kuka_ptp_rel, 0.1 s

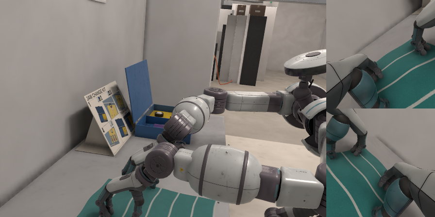R joints 125 -14 -92 64 57 -71 68, 781 422 21, 1 0 -100, 96 29 1, 60, tips 21 18 153, 34 98 155, 9 98 155. L joints 114 77 -78 84 85 -53 5, 798 618 21, 1 0 -100, -100 6 -1, 60, tips 22 -17 153, 33 -98 154, 9 -98 154. Torso joints 294. Base. Camera 579 1383 598, 15 -95 -27, -98 -17 8

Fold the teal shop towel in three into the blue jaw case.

R: PTP_REL {A1 0.03, A2 0.01, A3 0.01, A4 0.05, A5 0.00, A6 -0.03, A7 0.03}
R: GRIP(60.2)
